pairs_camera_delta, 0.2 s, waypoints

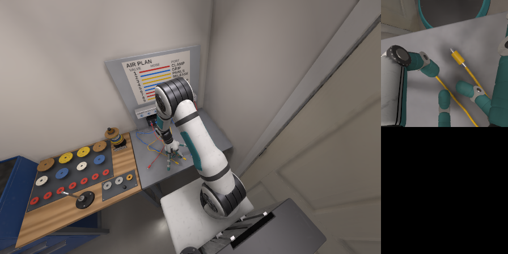R -92 210 907, 31 79 54, -71 -19 68, 33, tips 0 -25 133, 111 -36 131, 15 20 133, -14 20 133, -112 -36 130. Base. Camera 880, 0 -64 -77

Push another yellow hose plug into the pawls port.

position x=-27 y=-1 z=-5 rotation rx=-0.4 ry=-2.7 rz=-3.0 grip=+1 thumb thumb_x=+0 thumb_y=+0 thumb_z=+0 index index_x=+2 index_y=-1 index_z=-1 middle middle_x=+0 middle_y=+1 middle_z=+0 ring ring_x=+0 ring_y=+1 ring_z=+0 little little_x=-1 little_y=+0 little_z=-1 | base forward=+0 left=+0 turn_left=+0.0
